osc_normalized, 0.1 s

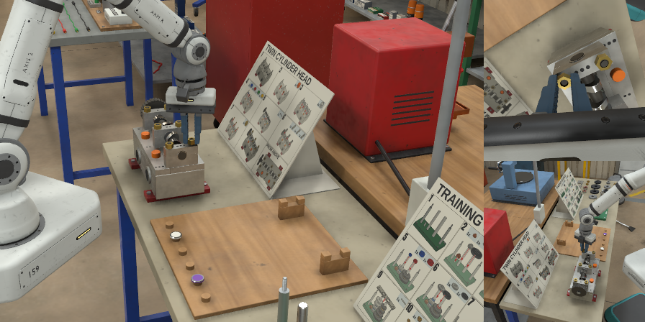R 261 419 150, 0 0 -100, -91 -41 0, 16. Base. Camera 1043 -884 871, -40 80 -46, 89 46 2

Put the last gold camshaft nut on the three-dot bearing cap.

[0.002, 0.002, -0.001, 0.000, 0.000, -0.324, 1.00, 0.000, 0.000, 0.000]
